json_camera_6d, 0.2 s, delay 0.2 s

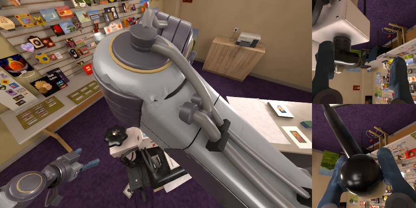R 0 -48 309, -4 14 99, -93 35 -9, 34. L -269 207 404, 16 7 99, -90 -39 17, 72. Base. Head -20 50. Camera 1791, 0 -64 -77
{"right": {"position": [0.000, -0.048, 0.309], "rotation": [0.355, 0.927, -0.120, -0.934, 0.346, -0.091], "gripper": 0.034}, "left": {"position": [-0.269, 0.207, 0.404], "rotation": [-0.396, 0.918, -0.004, -0.905, -0.390, 0.171], "gripper": 0.072}, "base": [0.000, 0.000, 0.000], "head": [-0.348, 0.872]}

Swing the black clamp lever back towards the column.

{"right": {"position": [-0.096, 0.022, 0.337], "rotation": [0.294, 0.945, -0.142, -0.937, 0.256, -0.236], "gripper": 0.000}, "left": {"position": [-0.270, 0.207, 0.403], "rotation": [-0.397, 0.918, -0.005, -0.905, -0.390, 0.171], "gripper": 0.032}, "base": [0.000, 0.000, 0.000], "head": [-0.347, 0.871]}
